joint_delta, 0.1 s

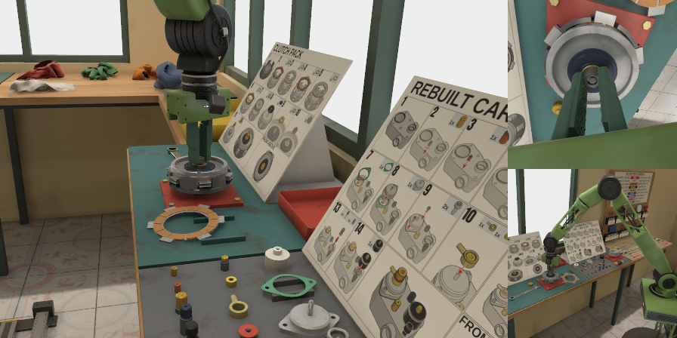R joints -6 37 108 0 35 -72, 808 81 871, 0 0 -100, -98 20 0, 16. Torso joints 558. Base. Camera 185 -480 1154, 77 54 -33, 58 -81 4

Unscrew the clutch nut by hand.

R500500500500500295484 B500500500
